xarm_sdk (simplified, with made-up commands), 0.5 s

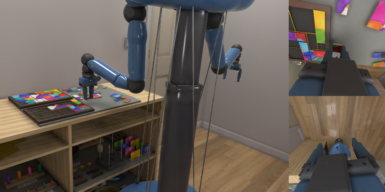R 403 -624 131, 0 0 -100, -78 -62 0, 94. L 250 436 60, 1 -1 -100, 43 -90 1, 28. Base. Camera -1180 497 532, 92 -26 -30, -25 -97 6
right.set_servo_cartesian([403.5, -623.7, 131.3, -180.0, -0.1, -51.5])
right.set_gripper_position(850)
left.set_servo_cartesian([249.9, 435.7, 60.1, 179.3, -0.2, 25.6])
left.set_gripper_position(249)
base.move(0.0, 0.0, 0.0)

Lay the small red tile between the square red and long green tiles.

right.set_servo_cartesian([403.2, -624.0, 131.2, -180.0, -0.1, -51.5])
left.set_servo_cartesian([209.6, 476.8, 53.6, 179.9, -0.3, 28.8])
left.set_gripper_position(196)
